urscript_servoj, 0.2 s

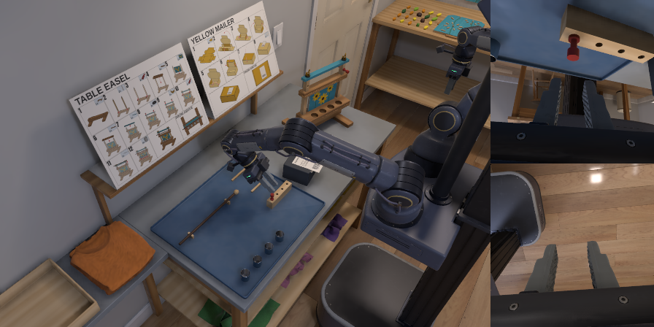R joints 0 -34 -43 120 -39 75 -33, 124 -467 283, 0 0 -100, -1 -100 0, 32. L joints 17 61 9 62 -18 97 18, 463 271 109, -64 -20 -74, 29 -96 1, 23. Torso joints 552. Base. Camera -70 1116 1159, 45 -57 -69, -79 -62 0
servoj([-0.0031, -0.5922, -0.7515, 2.0860, -0.6839, 1.3110, -0.5830]) # right
rq_move(181) # right
servoj([0.3044, 1.0722, 0.1643, 1.0747, -0.3227, 1.6919, 0.3229]) # left
rq_move(201) # left
set_torso([0.552])
set_base([0.000, 0.000, 0.0000])

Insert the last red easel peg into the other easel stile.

servoj([0.3161, 1.1267, 0.1528, 1.0595, -0.3321, 1.6500, 0.3123]) # left
